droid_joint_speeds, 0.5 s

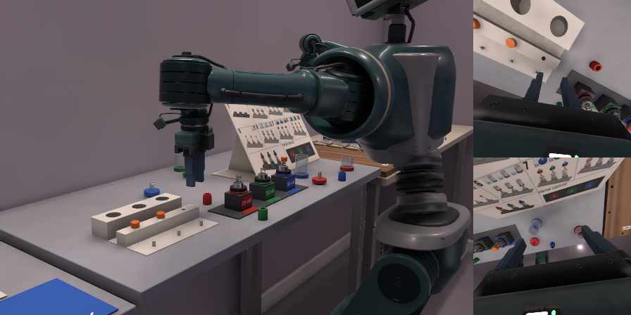R joints 96 65 -78 108 -82 106 -136, 419 -317 217, 0 0 -100, -1 -100 0, 110. L joints 102 63 -107 118 -88 82 -111, 397 266 102, 0 0 -100, 25 -97 0, 35. Torso joints 406. Base. Camera -346 1084 406, 59 -78 -22, -80 -60 0

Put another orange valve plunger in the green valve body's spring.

[0.00, 0.00, 0.00, 0.00, 0.00, 0.00, 0.00, 0.00, -0.02, 0.32, -0.09, -0.24, -0.07, -0.05, -0.55, 0.68, 0.000, 0.000, 0.000, 0.000]
